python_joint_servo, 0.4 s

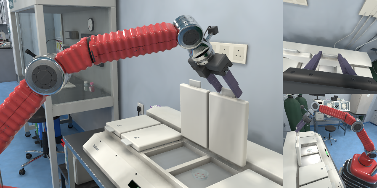R joints -17 35 44 22 61 -32, 780 312 309, 50 49 -71, 70 -71 0, 70. Camera 691 -587 526, -22 94 -26, 97 23 0
arm.servo_j([-0.294, 0.618, 0.769, 0.377, 1.072, -0.550])
arm.gripper.move(0.070)

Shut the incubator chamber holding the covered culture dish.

arm.servo_j([-0.294, 0.618, 0.771, 0.378, 1.071, -0.551])
arm.gripper.move(0.057)
